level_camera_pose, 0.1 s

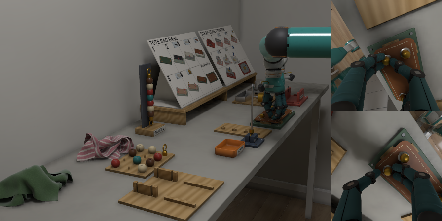R 437 442 1629, -4 99 11, 32 12 -94, 26, tips 0 -22 145, 12 20 146, -12 21 146. L 402 442 1482, 3 100 -4, -56 6 83, 10, tips 0 15 146, 12 -12 148, -12 -12 147. Base. Camera 484, -1 27 96, 100 3 0
R609611657496599511532512406026t500500500i500500500m500500500 L601610621503600496444506583010t500500500i500500500m500500500 B500500500

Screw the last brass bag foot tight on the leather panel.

R609612657496599511531512406028t500500501i500502501m500502501 L600611620503600496446506584000t500487494i500511495m500509496
